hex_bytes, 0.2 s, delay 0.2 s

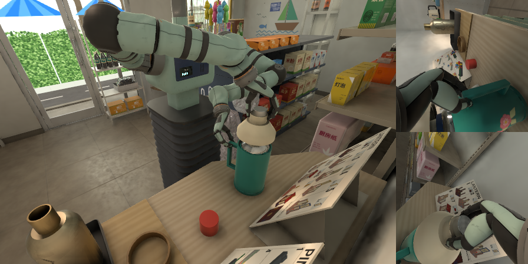R 177 256 501, -1 100 0, 98 1 -19, 43, tips 14 9 105, 18 65 105, 3 65 105. L 104 400 558, 55 71 -44, 62 0 78, 12, tips 12 -25 104, 18 -49 105, 4 -50 105. Base. Camera 559, -2 53 85, 100 4 0

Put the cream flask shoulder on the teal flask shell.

80A805816800800800A55800800800800800800800800800800800800800800800FFF800800800800800800800800800800800800
